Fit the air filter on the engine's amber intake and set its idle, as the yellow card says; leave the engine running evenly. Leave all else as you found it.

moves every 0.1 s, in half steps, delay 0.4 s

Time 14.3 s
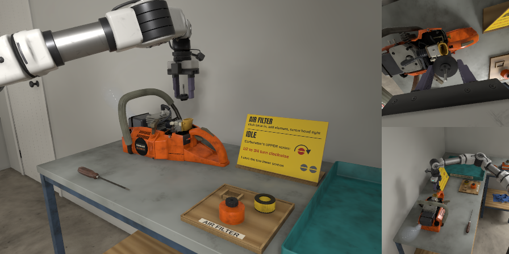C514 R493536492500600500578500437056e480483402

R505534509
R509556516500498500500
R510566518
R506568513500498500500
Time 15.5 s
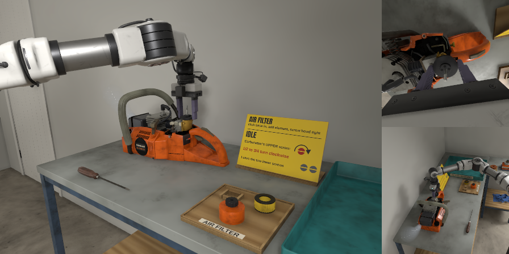C514 R496556496501600500579499439056e481494406

R496514498
R496526498
R495536497
R493544495
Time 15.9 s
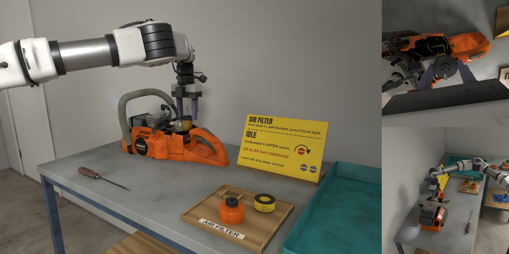C514 R496556496501600500579500439056e481494406

R495544494
hold
hold
R495532494
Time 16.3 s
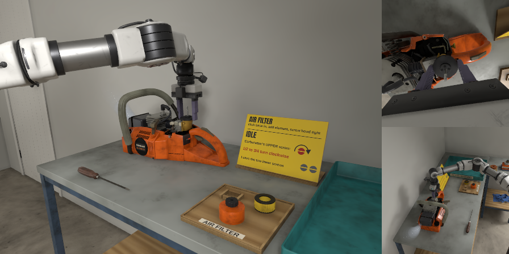C514 R496557496501600502579500439056e481494406

R495520494
R495506494
R493498495
R493494495
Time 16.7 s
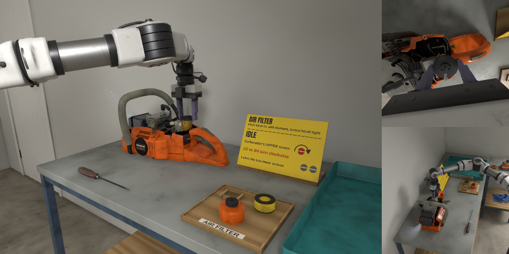C514 R496557496502600502579500439056e481494406

hold
hold
R495494494497500503518
hold
